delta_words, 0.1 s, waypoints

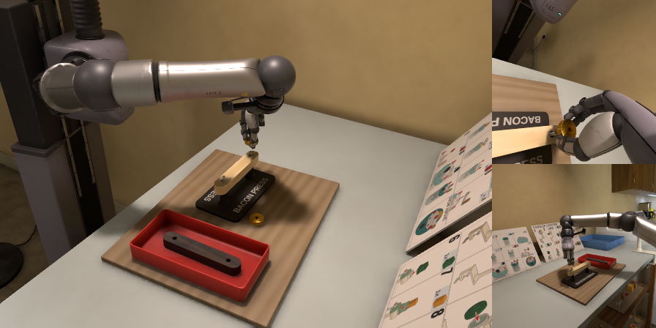R 22 441 778, 0 100 0, -24 0 97, 21, tips 13 22 104, 20 55 105, 5 56 105, -8 36 47. Base. Camera 559, 1 54 84, 100 -3 0

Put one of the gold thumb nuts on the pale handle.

R left 1 down 9 tipaway 0 close 14t502518495i498490497m500491497r500498502 B500500500
